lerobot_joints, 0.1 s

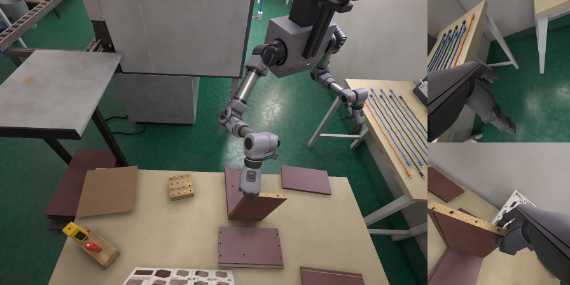R joints 27 44 95 25 -89 31, 545 -566 1051, 0 0 -100, 85 -53 0, 0, tips 14 43 121, 22 68 124, 5 45 62, -12 43 55, -28 40 51. L joints -20 24 126 14 -80 21, 337 354 828, -21 -2 -98, -97 -13 21, 96, tips 15 12 123, 26 -103 125, 5 -106 125, -16 -106 122, -40 -102 103. Torso joints 473. Base. Camera 796 -880 1855, -54 29 -79, 43 90 3
{"right_j1.pos": 26.7, "right_j2.pos": 44.3, "right_j3.pos": 95.4, "right_j4.pos": 25.3, "right_j5.pos": -89.2, "right_j6.pos": 31.0, "right_grip.pos": 0, "right_thumb_x.pos": 14.2, "right_thumb_y.pos": 43.3, "right_thumb_z.pos": 121.3, "right_index_x.pos": 22.4, "right_index_y.pos": 68.3, "right_index_z.pos": 124.3, "right_middle_x.pos": 5.0, "right_middle_y.pos": 44.9, "right_middle_z.pos": 62.4, "right_ring_x.pos": -11.8, "right_ring_y.pos": 43.1, "right_ring_z.pos": 55.3, "right_little_x.pos": -27.8, "right_little_y.pos": 40.5, "right_little_z.pos": 50.8, "left_j1.pos": -19.9, "left_j2.pos": 23.9, "left_j3.pos": 125.6, "left_j4.pos": 13.9, "left_j5.pos": -79.8, "left_j6.pos": 21.2, "left_grip.pos": 100, "left_thumb_x.pos": 14.5, "left_thumb_y.pos": 12.3, "left_thumb_z.pos": 122.7, "left_index_x.pos": 25.7, "left_index_y.pos": -103.5, "left_index_z.pos": 125.1, "left_middle_x.pos": 5.0, "left_middle_y.pos": -106.1, "left_middle_z.pos": 125.1, "left_ring_x.pos": -16.1, "left_ring_y.pos": -106.0, "left_ring_z.pos": 122.2, "left_little_x.pos": -39.7, "left_little_y.pos": -101.8, "left_little_z.pos": 103.1, "t1.pos": 472.6, "forward.pos": 0.0, "left.pos": 0.0, "turn_left.pos": 0.0}

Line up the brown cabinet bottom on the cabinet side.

{"right_j1.pos": 33.7, "right_j2.pos": 34.9, "right_j3.pos": 94.0, "right_j4.pos": 16.4, "right_j5.pos": -94.8, "right_j6.pos": 27.4, "right_grip.pos": 0, "right_thumb_x.pos": 24.5, "right_thumb_y.pos": 83.5, "right_thumb_z.pos": 91.7, "right_index_x.pos": 18.4, "right_index_y.pos": 8.5, "right_index_z.pos": 78.3, "right_middle_x.pos": 5.0, "right_middle_y.pos": 44.9, "right_middle_z.pos": 62.3, "right_ring_x.pos": -11.6, "right_ring_y.pos": 42.3, "right_ring_z.pos": 55.9, "right_little_x.pos": -27.5, "right_little_y.pos": 40.1, "right_little_z.pos": 50.8, "left_j1.pos": -19.7, "left_j2.pos": 23.7, "left_j3.pos": 125.4, "left_j4.pos": 13.9, "left_j5.pos": -79.8, "left_j6.pos": 21.1, "left_grip.pos": 100, "left_thumb_x.pos": 14.6, "left_thumb_y.pos": 12.4, "left_thumb_z.pos": 122.6, "left_index_x.pos": 25.6, "left_index_y.pos": -105.3, "left_index_z.pos": 124.4, "left_middle_x.pos": 5.0, "left_middle_y.pos": -106.3, "left_middle_z.pos": 124.8, "left_ring_x.pos": -15.9, "left_ring_y.pos": -106.0, "left_ring_z.pos": 122.2, "left_little_x.pos": -39.5, "left_little_y.pos": -101.4, "left_little_z.pos": 103.4, "t1.pos": 473.0, "forward.pos": 0.1, "left.pos": -0.2, "turn_left.pos": 0.0}
